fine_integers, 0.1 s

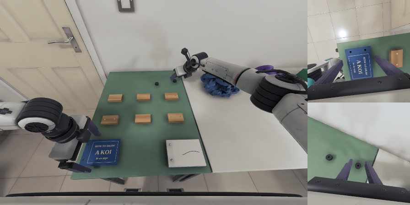R 766 -149 43, 57 23 -79, 38 -93 0, 50. L 283 247 44, 0 0 -100, 100 4 0, 128. Base. Head 0 50. Camera 147 0 509, 64 0 -77, 0 -100 0
76565,-14917,4274,-28099,-5531,-9604,4957,28298,24747,4424,21721,22685,-93,12780,0,0,0,7,8732

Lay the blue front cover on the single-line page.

76567,-14928,4276,-28099,-5528,-9605,4957,28305,24732,4234,21720,22701,-60,12780,-7,3,1,2,8729
